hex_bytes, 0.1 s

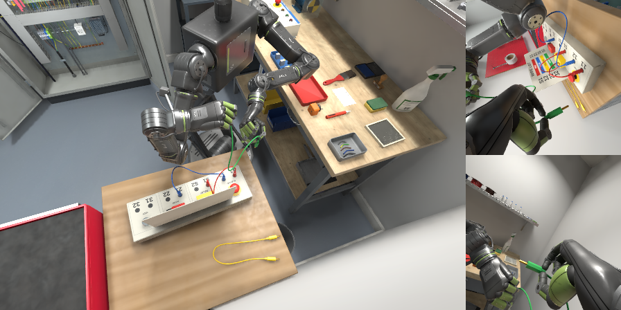R 18 544 435, 67 70 24, 71 -70 7, 0, tips 18 37 106, 19 55 108, 7 45 63, -10 42 56, -22 42 51. L 122 697 455, 48 39 -79, 85 2 52, 0, tips 18 -35 107, 19 -54 108, 7 -45 63, -10 -43 56, -22 -42 51. Base. Camera 894, 3 87 50, 100 -4 0

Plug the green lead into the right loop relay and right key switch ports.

81C75087785B7996ACFFF8008008008008008008008008008008008008008008007DD8227F57AF80A7CBFF5800800800800800800800800800800800800800800800800800800
